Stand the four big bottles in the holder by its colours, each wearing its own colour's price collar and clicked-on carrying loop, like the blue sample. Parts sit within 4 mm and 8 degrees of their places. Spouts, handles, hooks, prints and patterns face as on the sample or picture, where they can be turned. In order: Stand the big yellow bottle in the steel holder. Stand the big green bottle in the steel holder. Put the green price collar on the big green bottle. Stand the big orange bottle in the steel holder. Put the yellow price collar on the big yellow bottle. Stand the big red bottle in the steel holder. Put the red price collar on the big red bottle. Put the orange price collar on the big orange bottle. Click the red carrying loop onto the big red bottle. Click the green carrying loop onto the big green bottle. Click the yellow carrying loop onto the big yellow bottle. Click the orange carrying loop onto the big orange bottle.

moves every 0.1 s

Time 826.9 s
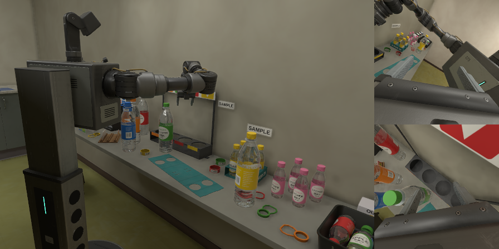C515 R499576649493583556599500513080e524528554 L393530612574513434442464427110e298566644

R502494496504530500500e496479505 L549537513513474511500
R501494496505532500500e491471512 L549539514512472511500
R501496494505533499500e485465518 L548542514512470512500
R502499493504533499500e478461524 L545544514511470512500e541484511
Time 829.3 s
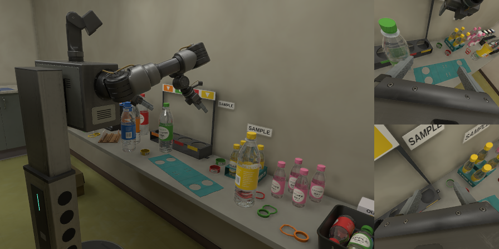C515 R529575604563574525537500407080e511498544 L455574602585553505512490401110e369542655

B500500424
R500500499 B500500421
B500500422
B500500423
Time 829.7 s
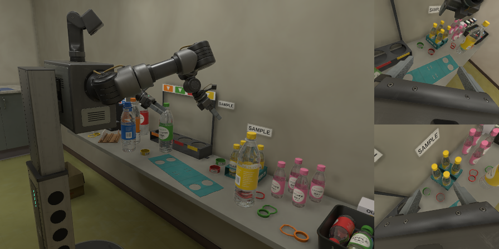C515 R545575565566574509514500401080e513498511 L473574580583553485488490401110e401542652

L499499500 B500500427
B500500431
B500500438
B500500446
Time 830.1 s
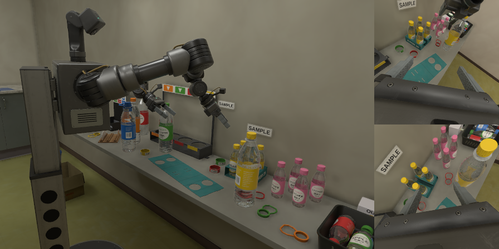C515 R551575529567574496494500400080e508498481 L483574559579553468469490406110e428542643

L499500501 B500500456
R499499502 B500500465
L499500502 B500500477
B500500489
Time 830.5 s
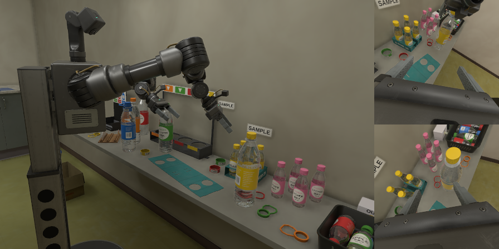C515 R551575513566574490485500401080e503498467 L486574548575553461460490409110e441542637

R499500503 L499500502
hold
hold
hold
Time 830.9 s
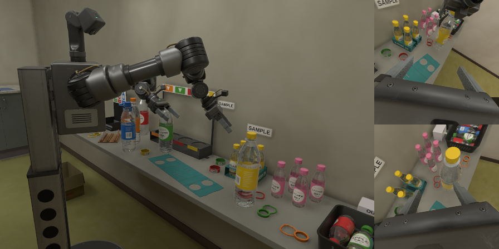C515 R550575513566574490485500401080e503498467 L486574549575553461460490409110e442542637

hold
R502497499500503499515
R505494498500507498530e496492513
R508493498499512497500e493488523
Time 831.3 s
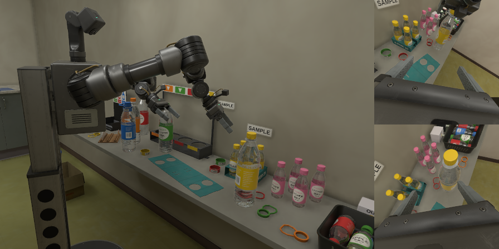C515 R552574512567573485479500402107e503497469 L486574549575553461460490409110e442542637

R511494497499515497500e492488529
R513497496499517497500e492492533
R515500494499518497500e492496534
R515504493499518497500e492501536
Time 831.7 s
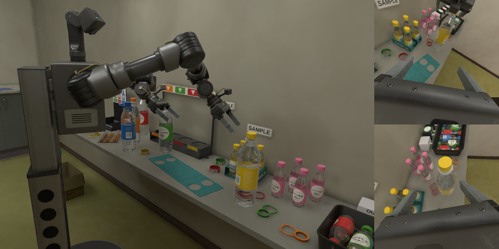C515 R557573510564570469457500410110e500494481 L486574549575553461460490409110e442542637

R513507493499518497500e492505536
R510510495499518498500e493511537
R507512496499519498500e493516537
R505513496499519498500e494521534
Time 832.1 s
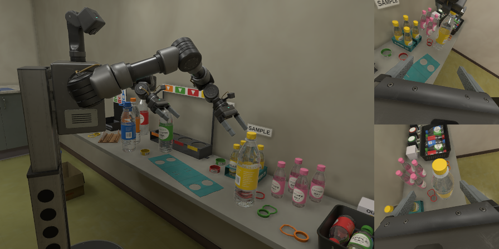C515 R561577508556568452435500424110e498498495 L486574549575553461460490409110e442542637

R503514496499518499500
R501513497499515500500
R500512497499512500500
R499509498500509499500
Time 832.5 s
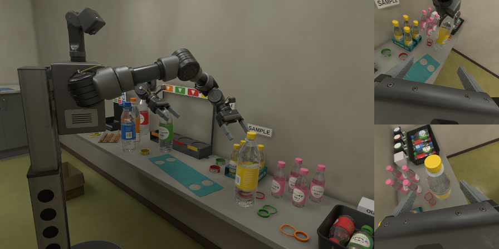C515 R561583507546567441421500438110e497507506 L486574549575553461460490409110e442542636

R499508499500505499500
R499504500500502500500
hold
hold
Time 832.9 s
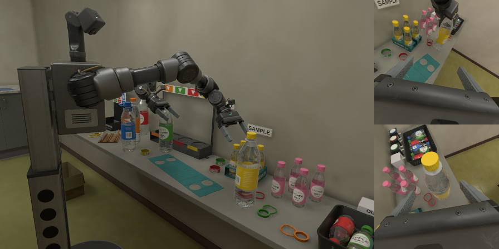C515 R561584507544567440419500441110e496510508 L486574549575553461460490409110e442542637

R503510495
R507522489e505513498
R511535483500501500500
R514541481
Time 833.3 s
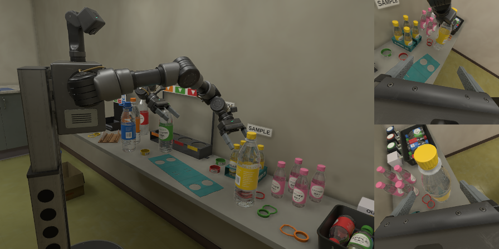C515 R564594502543567440419500442110e498515507 L486574549575553461460490409110e442542637

R515542481
R514537483
R510527487
R505517492
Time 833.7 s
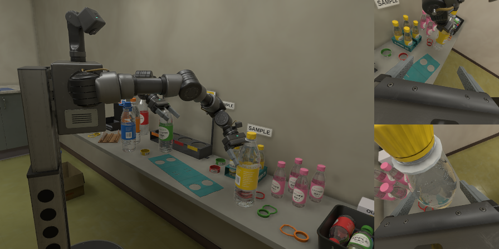C515 R569607496543567440419500442110e500527504 L486574549575553461460490409110e442542637

R502507497
hold
hold
R500499500500500500469
hold
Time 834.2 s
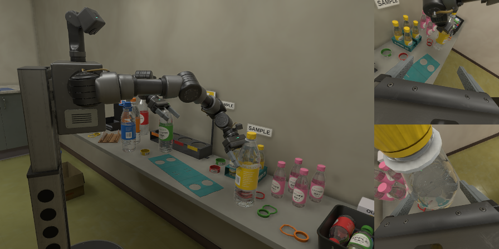C515 R569608495543567440419500441110e501529504 L486574549575553461460490409110e442542637

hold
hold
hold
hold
